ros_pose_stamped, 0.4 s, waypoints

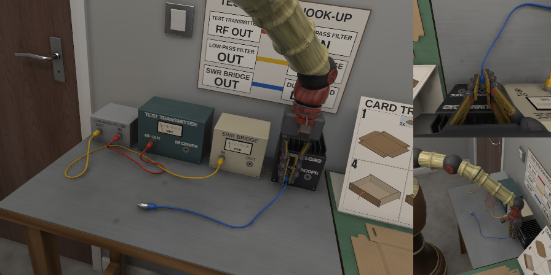R 737 -385 59, 0 0 -100, -15 99 0, 13. Camera 21 -377 495, 85 27 -46, 35 -93 11
pose: {position: {x: 0.7373, y: -0.3850, z: 0.0585}, orientation: {x: 0.077, y: -0.997, z: 0.000, w: 0.000}}
gripper: {position: 0.0133}

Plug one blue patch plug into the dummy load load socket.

pose: {position: {x: 0.7509, y: -0.3834, z: 0.0595}, orientation: {x: 0.078, y: -0.997, z: 0.000, w: -0.001}}
gripper: {position: 0.0002}
